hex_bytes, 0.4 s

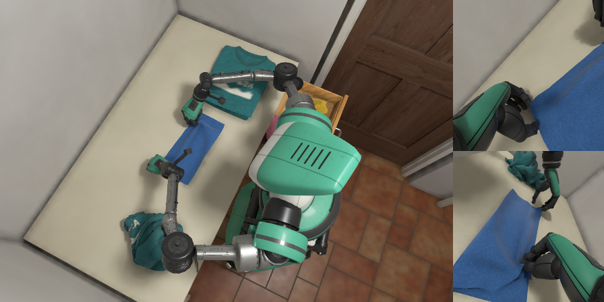R -118 1358 656, 1 100 -1, -62 -1 -78, 0, tips 12 45 124, 21 50 125, 6 54 128, -13 47 122, -28 49 110. L -250 1358 434, -1 100 -1, 78 0 -63, 33, tips 15 -23 124, 21 -71 126, 4 -71 125, -13 -71 121, -28 -73 109. Base. Camera 2187, 2 93 35, 100 -2 0

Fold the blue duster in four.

7FE801805800800800FF580080080080080080080080080080080080080080080060087C6767F67F8868A97800800800800800800800800800800800800800800800800800800
